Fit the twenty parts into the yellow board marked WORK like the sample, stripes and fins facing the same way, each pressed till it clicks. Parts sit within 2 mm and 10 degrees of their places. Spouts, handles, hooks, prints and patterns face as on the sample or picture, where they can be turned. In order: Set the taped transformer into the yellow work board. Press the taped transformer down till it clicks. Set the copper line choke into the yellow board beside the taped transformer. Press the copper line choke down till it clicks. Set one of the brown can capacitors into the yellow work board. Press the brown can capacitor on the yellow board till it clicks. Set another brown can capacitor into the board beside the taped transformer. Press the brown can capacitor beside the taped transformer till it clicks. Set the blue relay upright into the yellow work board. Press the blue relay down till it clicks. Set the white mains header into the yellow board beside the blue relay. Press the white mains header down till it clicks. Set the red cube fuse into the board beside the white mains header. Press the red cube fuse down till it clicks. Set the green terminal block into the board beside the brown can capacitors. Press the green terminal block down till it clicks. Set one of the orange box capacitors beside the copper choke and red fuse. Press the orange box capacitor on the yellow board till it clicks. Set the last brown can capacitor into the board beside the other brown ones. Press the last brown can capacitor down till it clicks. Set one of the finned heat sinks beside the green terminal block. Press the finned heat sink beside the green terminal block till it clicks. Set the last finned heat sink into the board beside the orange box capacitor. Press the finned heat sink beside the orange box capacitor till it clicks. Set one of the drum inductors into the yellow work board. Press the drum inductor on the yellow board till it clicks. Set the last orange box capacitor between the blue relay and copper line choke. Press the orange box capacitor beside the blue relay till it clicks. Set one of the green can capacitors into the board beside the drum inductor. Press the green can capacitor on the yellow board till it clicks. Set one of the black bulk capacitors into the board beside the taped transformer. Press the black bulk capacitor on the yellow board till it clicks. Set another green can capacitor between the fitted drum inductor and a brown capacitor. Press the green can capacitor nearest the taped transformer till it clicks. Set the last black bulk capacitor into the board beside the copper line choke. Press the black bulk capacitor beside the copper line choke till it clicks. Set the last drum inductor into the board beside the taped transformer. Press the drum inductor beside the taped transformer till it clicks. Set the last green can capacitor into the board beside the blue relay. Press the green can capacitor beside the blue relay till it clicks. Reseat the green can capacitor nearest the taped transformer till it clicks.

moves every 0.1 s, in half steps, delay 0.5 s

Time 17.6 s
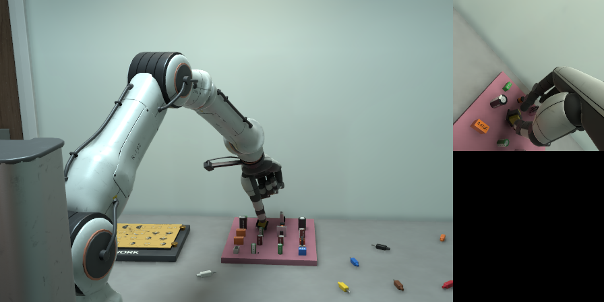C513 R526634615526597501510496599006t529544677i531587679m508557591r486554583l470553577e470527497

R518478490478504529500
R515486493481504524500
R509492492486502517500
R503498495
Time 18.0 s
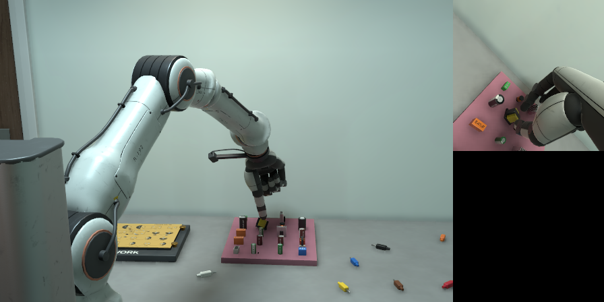C513 R528630614517598493511506599007t529544677i531587679m508557591r486554583l470553577e473531499

hold
hold
Rt500503501i499502500
hold
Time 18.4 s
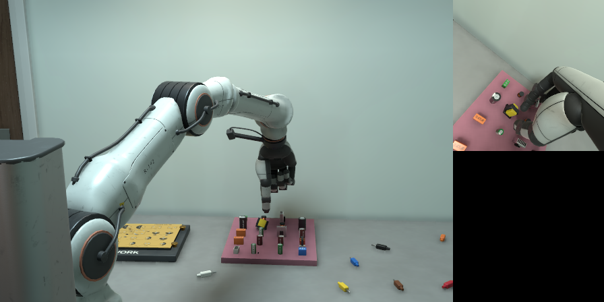C513 R530627612499598478510522597007t529544677i531587679m508557591r486554583l470553577e480545504

Ri499502500
Rt500501500i499502500
Ri499502500
Ri499502500
Ri500502500
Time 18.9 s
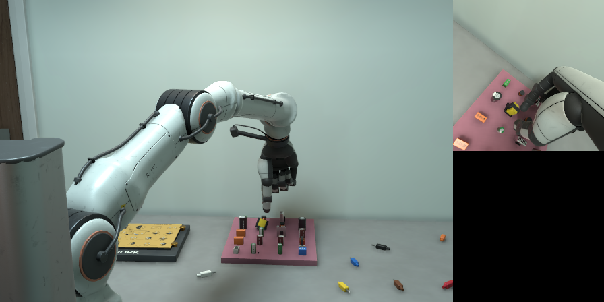C513 R530627612498597478510522597006t529545677i531588679m508557591r486554583l470553577e481546505

Ri500502500
Ri500502500
Ri500502500
Ri500502500
Ri500502500
R497498500i500502500
R487508513501502502500i500502500
